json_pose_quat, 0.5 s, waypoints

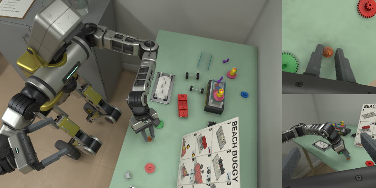R 307 -276 311, 48 87 -7, 87 -48 4, 110. L 514 -49 32, 37 -23 -90, -52 -86 0, 23. Base. Camera 659 -368 961, -26 45 -85, 88 48 -1
{"right": {"position": [0.307, -0.276, 0.311], "rotation": [0.333, -0.623, -0.384, -0.595], "gripper": 0.110}, "left": {"position": [0.514, -0.049, 0.032], "rotation": [0.060, 0.938, -0.262, 0.216], "gripper": 0.023}, "base": [0.000, 0.000, 0.000]}

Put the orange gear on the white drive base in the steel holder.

{"left": {"position": [0.514, -0.049, 0.036], "rotation": [0.060, 0.938, -0.263, 0.217], "gripper": 0.000}}
